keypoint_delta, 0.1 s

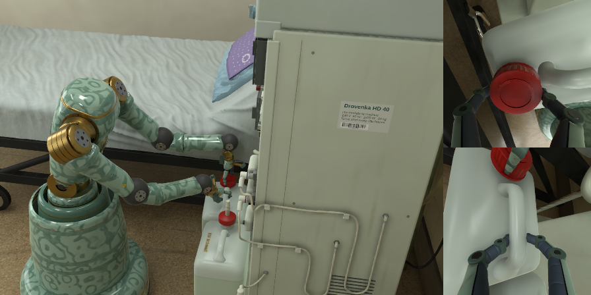R 44 1158 1506, 47 73 49, 85 -52 -4, 12, tips 0 -10 96, 0 13 96. L 55 1159 1629, 0 100 3, -39 2 -92, 50, tips 0 29 95, 0 -31 97. Camera 1441, 1 53 85, 100 -3 0

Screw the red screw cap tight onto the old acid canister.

R500500500510493500489506501t500525481i500464471 L501503501498500518501501483t500458480i500551458
